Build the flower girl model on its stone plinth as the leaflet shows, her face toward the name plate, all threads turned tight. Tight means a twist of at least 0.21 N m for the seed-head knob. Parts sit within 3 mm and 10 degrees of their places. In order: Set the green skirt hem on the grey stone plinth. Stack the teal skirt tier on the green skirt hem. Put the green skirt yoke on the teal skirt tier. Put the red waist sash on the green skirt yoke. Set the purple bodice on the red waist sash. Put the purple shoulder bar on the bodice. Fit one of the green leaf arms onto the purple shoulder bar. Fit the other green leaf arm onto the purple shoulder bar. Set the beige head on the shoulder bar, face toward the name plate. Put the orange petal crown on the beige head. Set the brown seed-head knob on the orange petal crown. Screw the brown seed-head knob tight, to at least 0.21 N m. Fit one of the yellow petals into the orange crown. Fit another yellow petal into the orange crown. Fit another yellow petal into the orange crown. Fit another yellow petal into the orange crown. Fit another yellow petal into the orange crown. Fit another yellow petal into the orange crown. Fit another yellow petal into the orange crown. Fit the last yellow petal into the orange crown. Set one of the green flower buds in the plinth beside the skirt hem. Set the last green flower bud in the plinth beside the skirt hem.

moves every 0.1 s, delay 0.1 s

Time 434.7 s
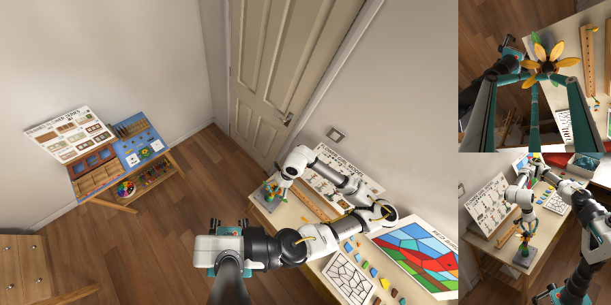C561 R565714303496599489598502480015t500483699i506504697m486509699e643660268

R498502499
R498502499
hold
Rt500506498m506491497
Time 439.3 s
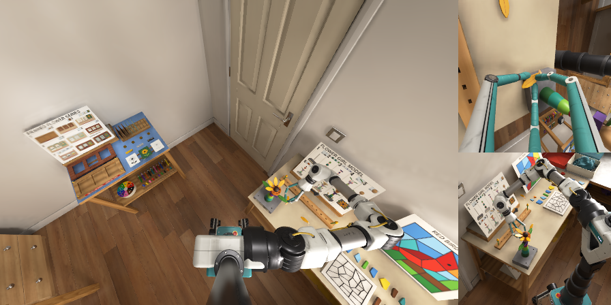C561 R602769304457581461412453500015t500483699i506504697m486509699e645667254

R501538499488518493500
R500526499493511496500
R498516499497505498500
R498507499
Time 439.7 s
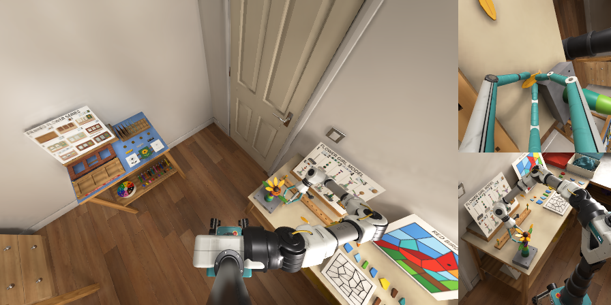C561 R602783304453578459412462529015t500483699i506504697m486509699e643675260

hold
hold
hold
Rt500505498m504494498
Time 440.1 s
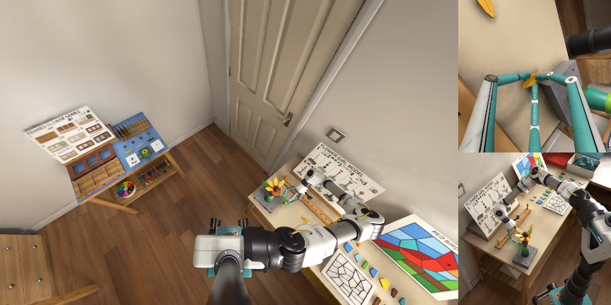C561 R602786304453578459412463530015t500483699i506504697m486509699e643676261

Rt500502500m501498500
Rt500499500m499500500
Rt500498500i501501500m499500500
Rt500498500i502501500m499501500
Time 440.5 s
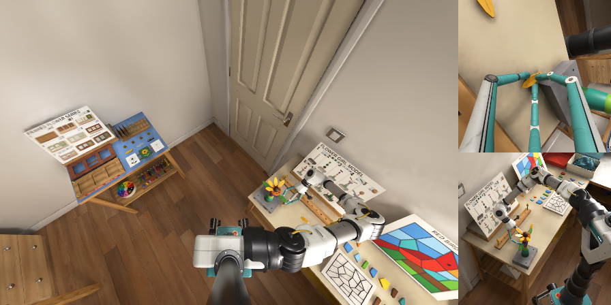C561 R602786304453579459412463530017t500482699i506504697m484510700e643676260

Rt500498500i503502500m498501500
Rt500495500i508504501m495503500
Ri511506502
Ri510505502
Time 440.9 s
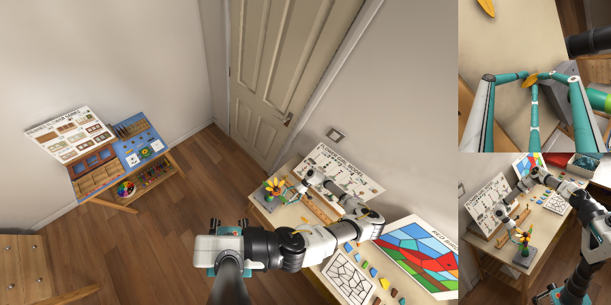C561 R602786304453579459412463530028t500477699i513508697m480512700e643676260

Ri506503501m499500500
Rt500499500i503502501
hold
R499497499
R499492499t500498501
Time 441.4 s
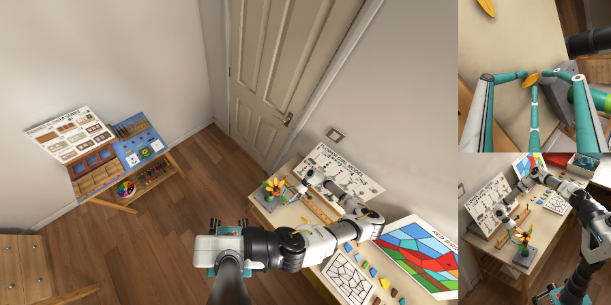C561 R602785304453578459412463530036t500476699i521512700m479512700e643676260

R500485499t500499501
R504478499500501497500
R507475499500501495500t500501500
R510479499499501494500t500501499
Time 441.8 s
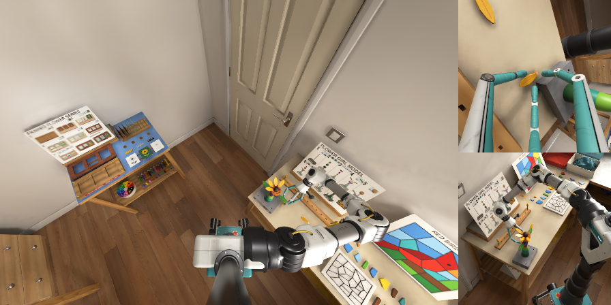C561 R603780304455579460411465530037t500474700i521512700m479512700e643674259

R510485499499501494500
R508493500
R504497499500500497500
hold
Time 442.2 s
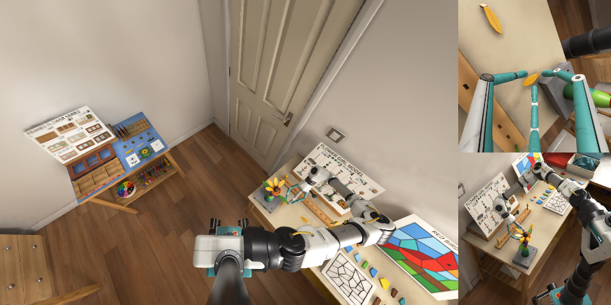C561 R607776304459582460410471532036t500475699i521512700m479512700e645670256

R499499499
hold
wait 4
R495503499
R491508499
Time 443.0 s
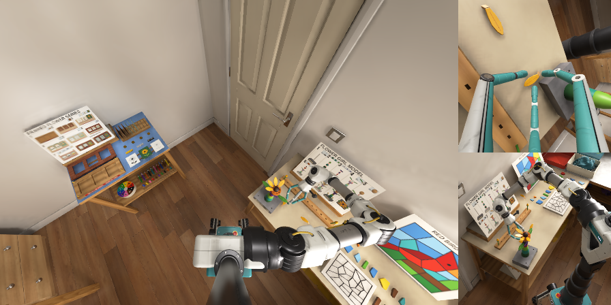C561 R607776304460582460409471531036t500475699i521512700m479512700e645670256

R486514499500499500500
R485517500
R488517500
R492515499500499499500
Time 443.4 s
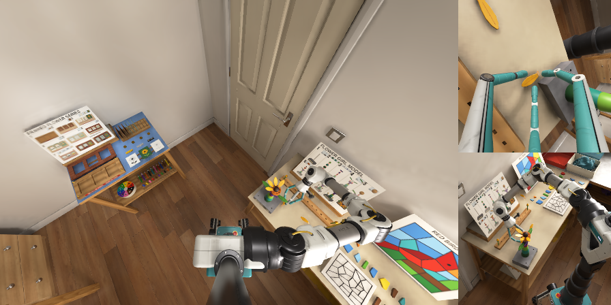C561 R604781304460582459409471531036t500475699i521512700m479512700e644673259

R497511499
R498508499
hold
hold
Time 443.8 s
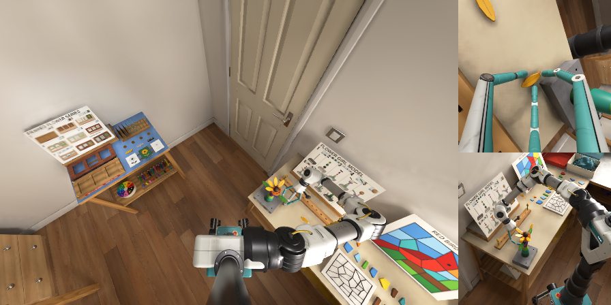C561 R602786304461582459409472530036t500475699i521512700m479512700e643675261

Rm499500500
Rt500499501
hold
Rt500501501i498498500m501498500
Rt500505500i496497500m504497500
Ri496497500
Rt500505500i495498500m504498500
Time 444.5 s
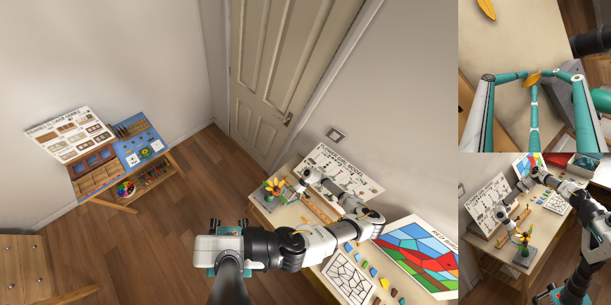C561 R602786304461583459409472530031t500478700i519511700m481511699e643675261

Rt500504500i496498500m504498500
Rt500503499i496498499m504498499
Rt500503498i496498498m505497498
Rt500505499i496497499m506495498
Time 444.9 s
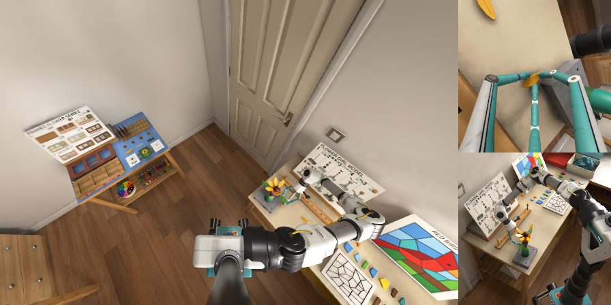C561 R602786304461582459409472530022t500483700i514508699m484510700e643675261

Ri497498499
Rm504494499
hold
hold
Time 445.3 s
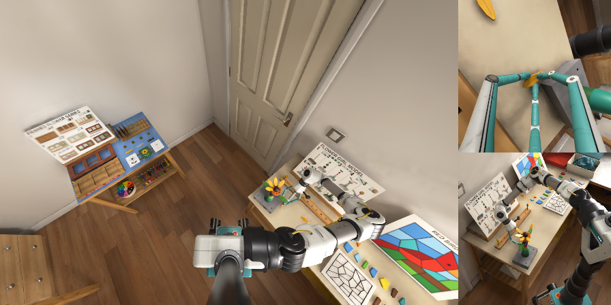C561 R602786304461582459409472530018t500483700i510505698m485510699e643675261

R499492499
R499486499
R499481499
R499482499
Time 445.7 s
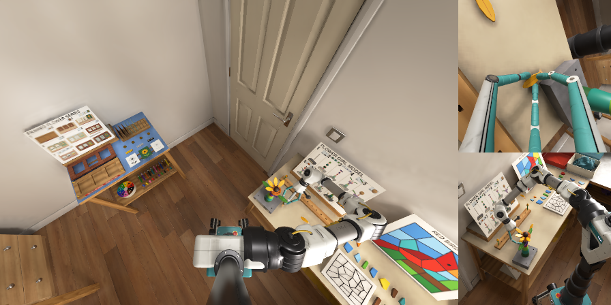C561 R602784304461583459409472530018t500483700i510505698m485510700e643674260

R499487500
hold
R499497499
hold
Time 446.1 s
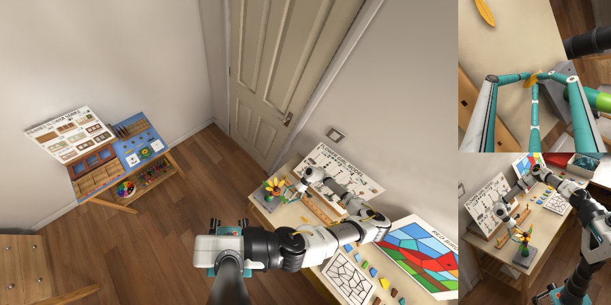C561 R602780304461583459409472530018t500483700i510505698m485510700e644672259

hold
R498486499504493503500
R498471499509485506500
R496449499515473510500m503493498
R494433497520464512500
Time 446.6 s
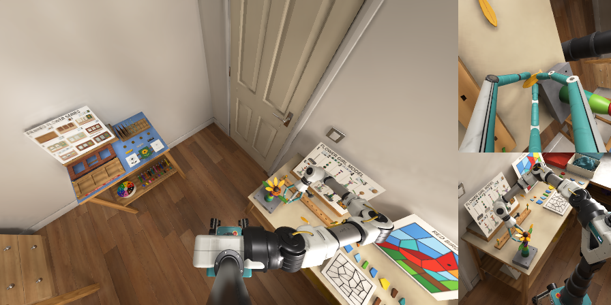C561 R602776304462583460408468522018t500483700i510505698m485510700e644670257

R491423498522457514500
R489422497523453514500
R485424497522452514500t500505498i498499499m507493497
R481427497521451513500
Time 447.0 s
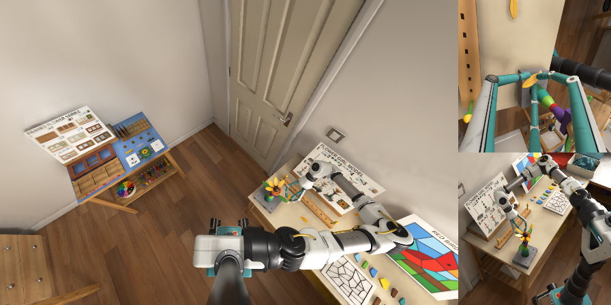C561 R600751304467588465417456467018t500483700i510505698m484509700e647661247

R477432497520451513500t500506498i497499499m508492497
R473437497520450512500i498499500m508492497
R469443496519449511500
R465449495518449510500
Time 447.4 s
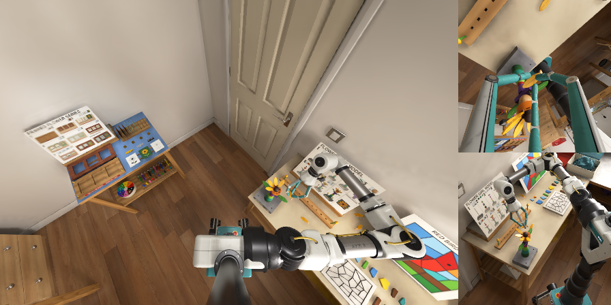C561 R593727304473592471461462416015t500483699i507504697m485509699e647656243

R461458495517449509500
R459466495516449508500
R457476495515448507500
R457484495514447507500
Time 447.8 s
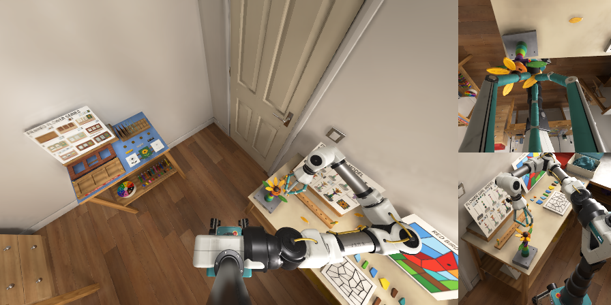C561 R581712303480595477524482405015t500483699i506504697m485509699e647657249

R459493495513447506500
R463500495513448505500e495499526
R472505496511454504500e495496519
R481507497509461503500e497496510
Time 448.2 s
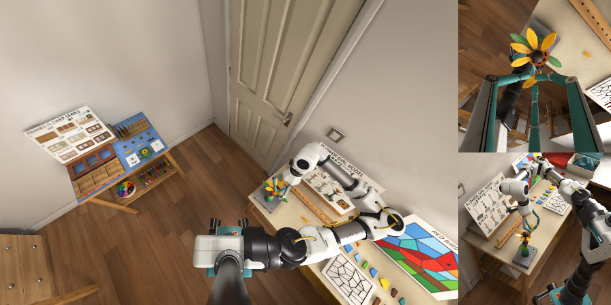C561 R567709301487598482578499438015t500483699i506504697m485509699e644660262

R490510497505475502500
R495510499503487502500
R498507498
hold
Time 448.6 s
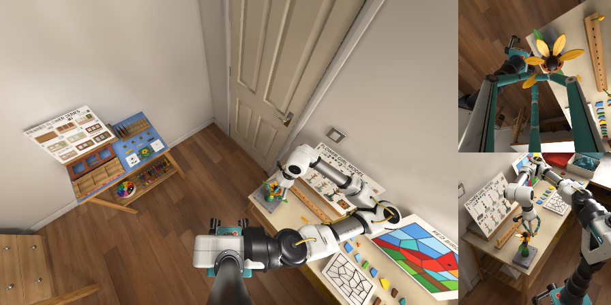C561 R563712301490599486595506470015t500483699i506504697m485509699e644659266

R499500499
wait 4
Rm507491497
hold
R498499499500499499500
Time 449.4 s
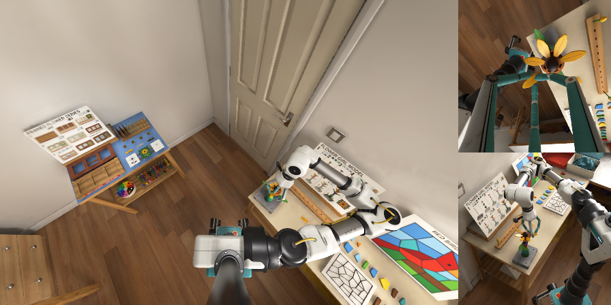C561 R563713301489598486596506471015t500483699i506504697m485509699e644659265

hold
hold
R501499501
R503500502
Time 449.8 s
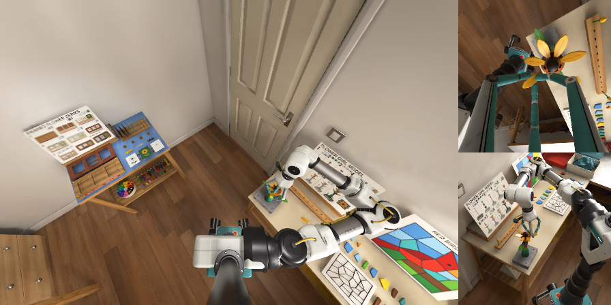C561 R563713301490599486596506472015t500483699i506504697m485509699e644659266

R504501503501500500500
R503502503
R502502502
R501502501
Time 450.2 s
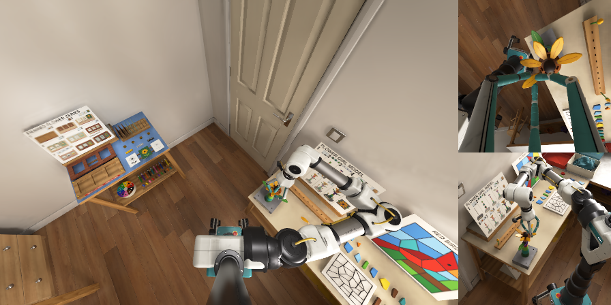C561 R565713303490599487596506472015t500483699i506504697m485509699e644659265

R500502500
R499502500
R499502499
R498502499
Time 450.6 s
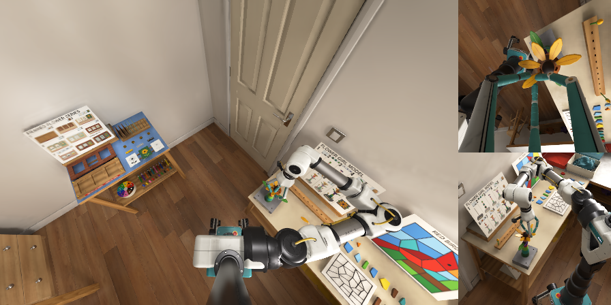C561 R565715303490599487596506472015t500483699i506504697m485509699e644659264

R499502499
R499502499
hold
hold
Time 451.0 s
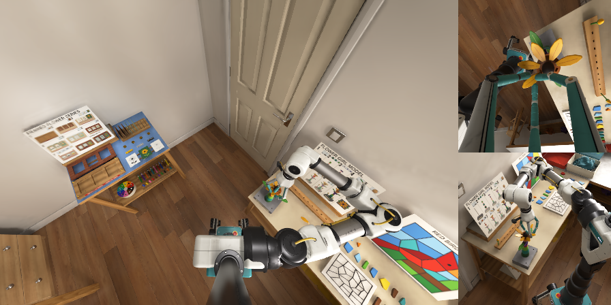C561 R565716303490599487596506472015t500483699i506504697m485509699e644659264

R498500499
hold
R498499499
hold
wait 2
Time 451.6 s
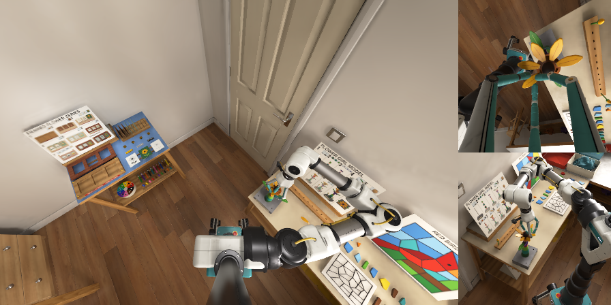C561 R565716303490599487596506472015t500483699i506504697m485509699e644660264

R498498498
hold
hold
hold
R498500499
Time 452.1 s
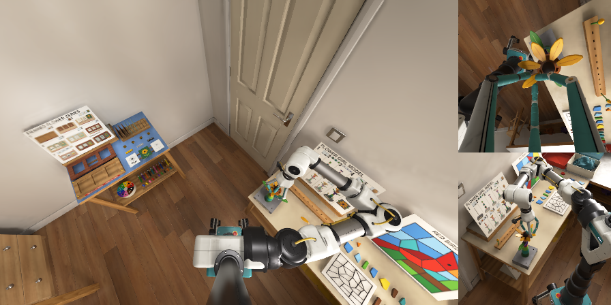C561 R565716303490599487596506472015t500483699i507504697m485509699e644659264

hold
hold
hold
R498497498
R498495498
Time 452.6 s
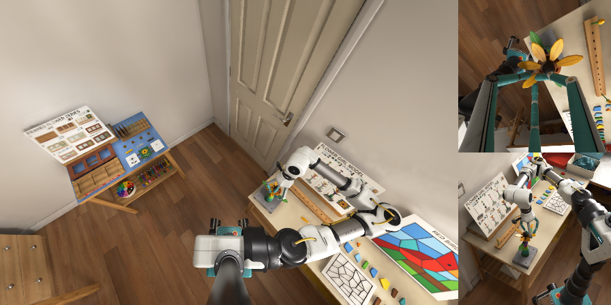C561 R565716303490599487596506472015t500483699i507504697m485509699e644660264

R497492497
R496491496i498501500m506490497
R495491495i499500500
R495494495499500500500
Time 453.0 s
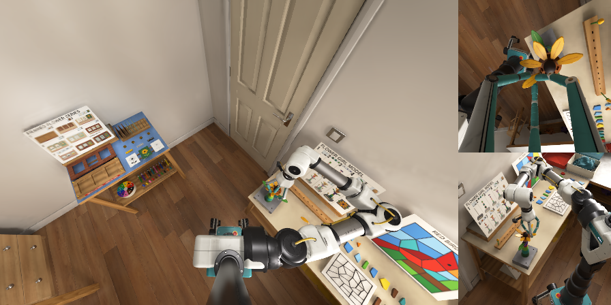C561 R565714302490599487596506472015t500483699i506504697m485509699e644659265

R495496496
R496498497
R497498498
hold
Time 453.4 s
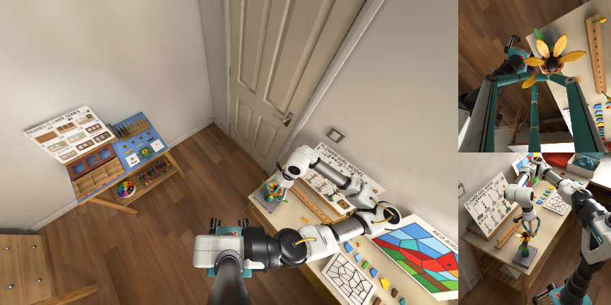C561 R563713301490599486596506472015t500483699i506504697m484509699e644659266

hold
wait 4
R499493499500503500500
R500487499499508500500
R506480497496523499500
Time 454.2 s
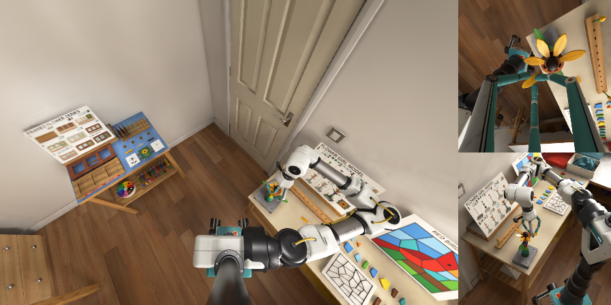C561 R563712301490599486595506470015t500483699i506504697m484509699e644659266

R513475495492538499500
R522472493489548498500m508492497
R530472491488551497500
R536478489487552496500
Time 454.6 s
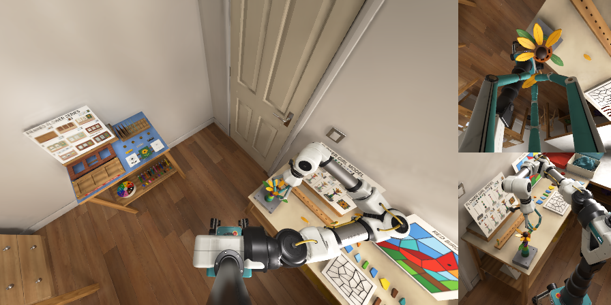C561 R569703299484597483572500431015t500483699i506504697m485509699e645657260

R539487488486552495500
R541501488484551494500
R541514488483550494500
R537528489483547494500
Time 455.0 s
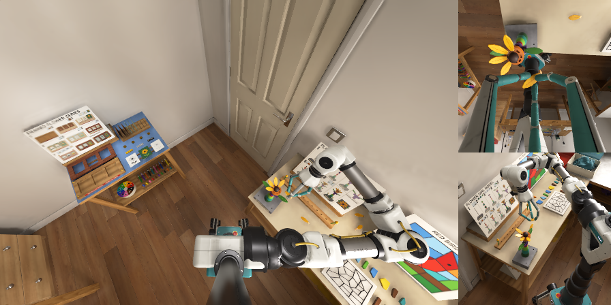C561 R583700296477595478516482403015t500483699i506504697m485509699e647654243

R531538490484544493500e498495463
R525545492485540493500
R520548494486537493500
R516550495486534493500
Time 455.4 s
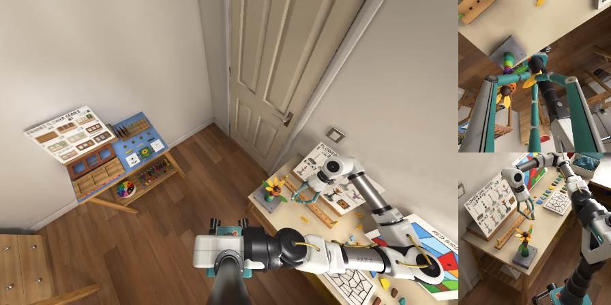C561 R593714292470592474463463415015t500483699i506504697m485509699e647652230

R513551496486532493500
R510552497486531493500
R508552497487530494500
R507552497487528494500
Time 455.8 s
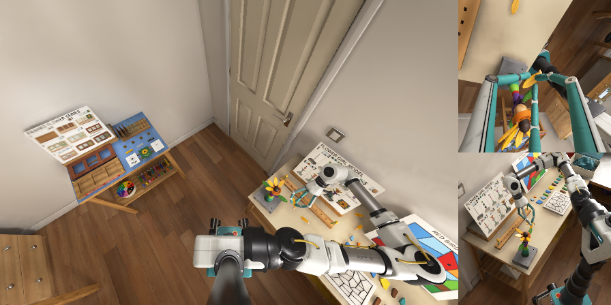C561 R598732291466589470430454444015t500483699i506504697m485509699e646651228

R506552497487527493500
R505553498487527493500
R504553498487526493500
R503553498487526493500
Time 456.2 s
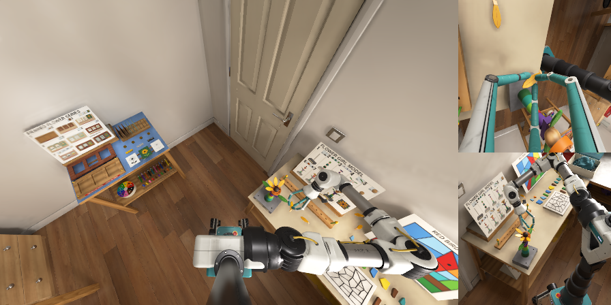C561 R600751290462586467414454479015t500483699i506504697m485509699e647654233

R502552499487525493500
R501553499487525493500
R501552499487523493500
R500546499488520494500
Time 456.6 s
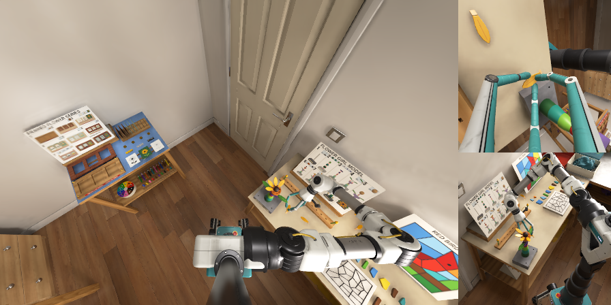C561 R601771290458584465409460515015t500483699i506504697m485509699e647659241

R500538499491516495500
R500527499495510496500
R499517499
hold
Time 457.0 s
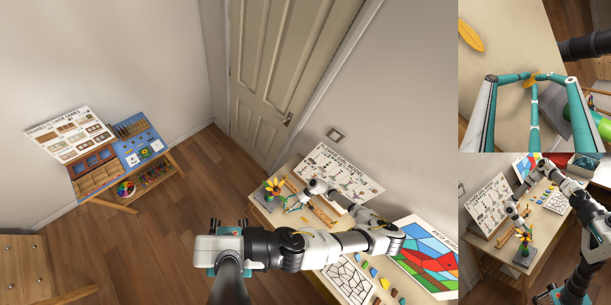C561 R601784290456582463412468535015t500483699i506504697m485509699e646666248

R499502499
hold
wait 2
Rt500504499m505493498
Rt500501500m502498499
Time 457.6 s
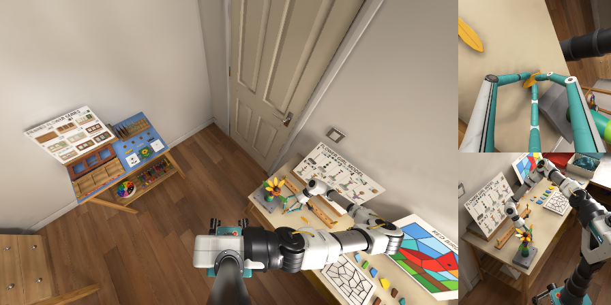C561 R601786290456582464412468535015t500483699i506504697m485509699e646667249

Rt500499500m499500500
Rt500499500i501501500m499501500
Rt500498500i502501500m498501500
Rt500498500i503502500m498501500
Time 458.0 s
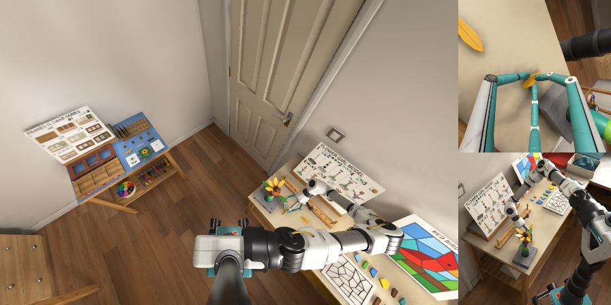C561 R601785290456582464412468535017t500482699i506504697m484510700e646667249

Rt500495500i508504501m496502500
Rt500495500i512506502m496502500
Ri510505502
Ri506504501
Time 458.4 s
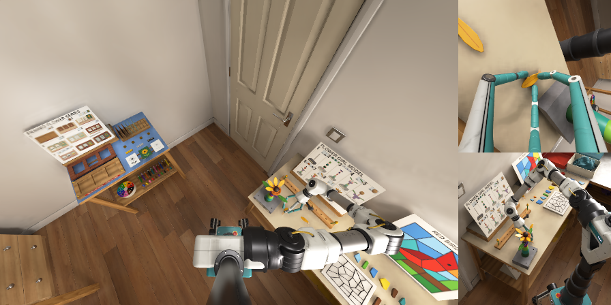C561 R601785290456582464412468535030t500476700i514508698m480512700e646667249

Ri503502501
hold
R499497499
R499491499i501500500
R500484500
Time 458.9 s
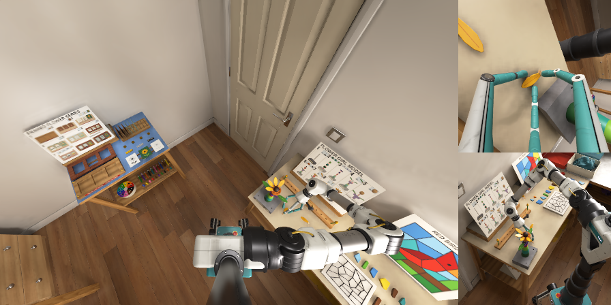C561 R601785290456582464412468535036t500475700i521512699m479513700e646667249

R503479499499501499500
R507477498498502499500
R510480497498503498500
R511485498
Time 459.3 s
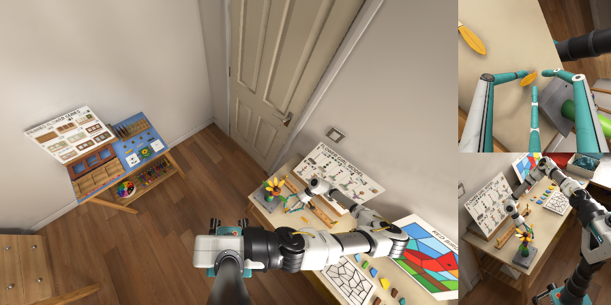C561 R602779290456582464412469536037t500475700i522512699m479513700e647664246

R507492498499502499500
R504498499499501499500
hold
R500500499
